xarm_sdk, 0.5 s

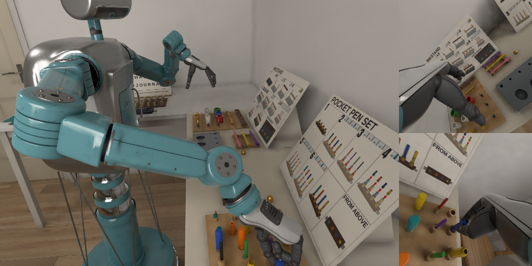R 522 -564 65, 3 -2 -100, 87 -50 4, 1, tips 15 36 124, 16 61 125, 6 44 71. L 409 238 225, 0 0 -100, -100 0 0, 96, tips 15 12 123, 21 -106 124, 4 -106 125. Base. Camera 388 -909 492, 0 92 -40, 100 -3 -7
right.set_servo_cartesian([521.5, -563.5, 64.7, 177.8, 0.0, 60.2])
right.set_gripper_position(10)
right.move_thumb(15.3, 36.3, 123.9)
right.move_index(15.5, 60.8, 124.9)
right.move_middle(6.2, 44.1, 71.3)
left.set_servo_cartesian([409.4, 238.2, 225.0, -180.0, 0.1, -90.0])
left.set_gripper_position(850)
left.move_thumb(15.2, 12.0, 123.1)
left.move_index(21.2, -105.7, 124.2)
left.move_middle(4.1, -106.2, 125.3)
base.move(0.0, 0.0, 0.0)

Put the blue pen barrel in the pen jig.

right.set_servo_cartesian([514.4, -515.0, 149.3, 177.9, -0.1, 60.2])
right.set_gripper_position(0)
right.move_thumb(16.1, 43.9, 121.4)
right.move_index(16.3, 54.1, 122.8)
right.move_middle(6.3, 44.2, 65.9)
left.set_servo_cartesian([409.0, 238.2, 225.3, -180.0, 0.1, -90.0])
base.move(-0.1, -0.1, 0.0)
